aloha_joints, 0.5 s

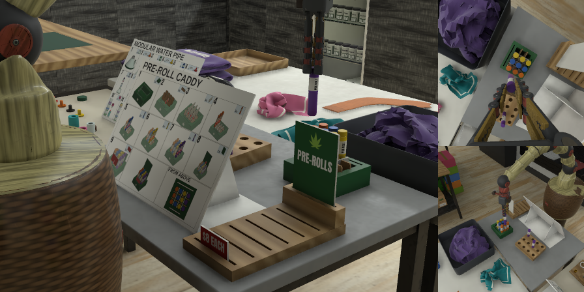R joints -14 37 14 66 0 63 -121, 737 181 274, 0 0 -100, -71 -70 0, 20. Torso joints 330. Base. Camera -61 -1024 598, 39 85 -35, 91 -42 0
[-0.247, 0.644, 0.252, 1.148, 0.005, 1.094, -2.105, 0.15, 0.330, 0.000, 0.000, 0.000]

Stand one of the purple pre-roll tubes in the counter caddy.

[-0.116, 0.705, 0.237, 1.081, -0.007, 1.103, -2.230, 0.11, 0.330, 0.000, 0.000, 0.000]
